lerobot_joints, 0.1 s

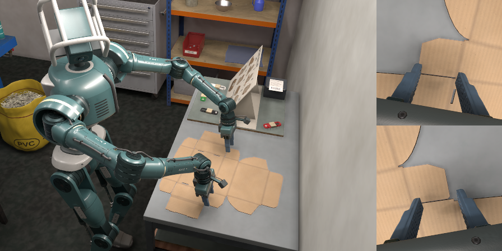R joints 86 22 -114 73 89 -53 59, 573 -109 38, 20 11 -97, -9 -99 -13, 52. L joints 74 32 -91 62 85 -62 22, 611 212 41, 18 -16 -97, -14 -98 14, 52. Torso joints 477. Base. Camera 673 -1051 1174, -16 76 -63, 97 23 3
{"right_j1.pos": 86.4, "right_j2.pos": 22.3, "right_j3.pos": -113.7, "right_j4.pos": 72.9, "right_j5.pos": 88.6, "right_j6.pos": -53.0, "right_j7.pos": 59.4, "right_grip.pos": 47, "left_j1.pos": 74.4, "left_j2.pos": 32.1, "left_j3.pos": -90.6, "left_j4.pos": 61.8, "left_j5.pos": 85.4, "left_j6.pos": -62.2, "left_j7.pos": 22.3, "left_grip.pos": 48, "t1.pos": 476.8, "forward.pos": 0.0, "left.pos": 0.0, "turn_left.pos": 0.0}

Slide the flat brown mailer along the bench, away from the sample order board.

{"right_j1.pos": 85.3, "right_j2.pos": 21.7, "right_j3.pos": -113.8, "right_j4.pos": 71.7, "right_j5.pos": 87.3, "right_j6.pos": -51.6, "right_j7.pos": 59.7, "right_grip.pos": 47, "left_j1.pos": 73.2, "left_j2.pos": 31.3, "left_j3.pos": -89.6, "left_j4.pos": 57.7, "left_j5.pos": 86.4, "left_j6.pos": -61.1, "left_j7.pos": 18.1, "left_grip.pos": 48, "t1.pos": 477.1, "forward.pos": 0.0, "left.pos": -0.1, "turn_left.pos": 0.0}
